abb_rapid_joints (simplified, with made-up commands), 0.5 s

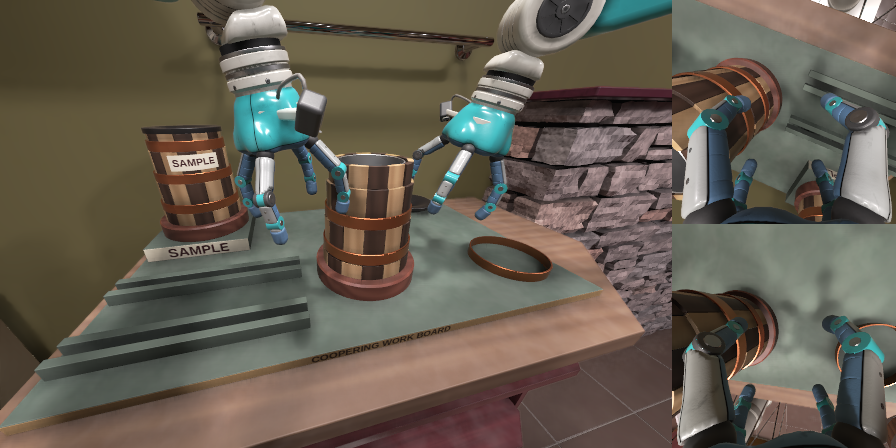R joints 71 91 -76 127 -92 60 20, 402 -333 142, 23 16 -96, -81 -52 -28, 104, tips 0 -58 124, 60 0 123, 0 59 123, -59 0 123. L joints 93 13 -75 79 -89 76 -132, 421 -105 152, 3 -20 -98, -80 58 -15, 101, tips 0 58 123, 54 0 124, 0 -57 124, -58 0 123. Torso joints 451. Base. Head -24 26. Camera 160 -38 256, 82 -37 -43, -41 -91 0
T_ROB_R: MoveAbsJ [71.1,91.3,-75.8,126.9,-91.8,59.8,20.0], v10, fine, tool0;
T_ROB_R: g_MoveTo 103.7;
T_ROB_R: Set_thumb [0.0,-57.9,123.9];
T_ROB_R: Set_index [60.0,0.0,123.5];
T_ROB_R: Set_middle [0.0,59.3,123.2];
T_ROB_R: Set_ring [-59.5,0.0,123.0];
T_ROB_L: MoveAbsJ [93.4,13.4,-75.2,79.4,-89.4,75.9,-132.2], v10, fine, tool0;
T_ROB_L: g_MoveTo 101.0;
T_ROB_L: Set_thumb [0.0,57.7,122.9];
T_ROB_L: Set_index [53.9,0.0,124.0];
T_ROB_L: Set_middle [0.0,-56.6,123.6];
T_ROB_L: Set_ring [-57.6,0.0,123.2];
Set_torso [451.0];
Set_base [0.0,0.0,0.0];
Set_head [-24.4,25.7];

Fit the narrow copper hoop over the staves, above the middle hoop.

T_ROB_R: MoveAbsJ [68.4,94.2,-77.4,123.6,-88.9,62.9,12.6], v150, fine, tool0;
T_ROB_R: g_MoveTo 126.1;
T_ROB_R: Set_thumb [0.0,-77.0,121.0];
T_ROB_R: Set_index [76.6,0.0,121.4];
T_ROB_R: Set_middle [0.0,76.9,121.1];
T_ROB_R: Set_ring [-76.5,0.0,121.0];
T_ROB_L: MoveAbsJ [93.1,28.1,-74.5,99.0,-88.3,79.3,-115.2], v200, fine, tool0;
T_ROB_L: g_MoveTo 101.7;
T_ROB_L: Set_thumb [0.0,57.8,122.6];
T_ROB_L: Set_index [57.3,0.0,123.5];
T_ROB_L: Set_middle [0.0,-56.7,123.4];
T_ROB_L: Set_ring [-58.0,0.0,123.9];
Set_base [-0.1,0.0,0.0];
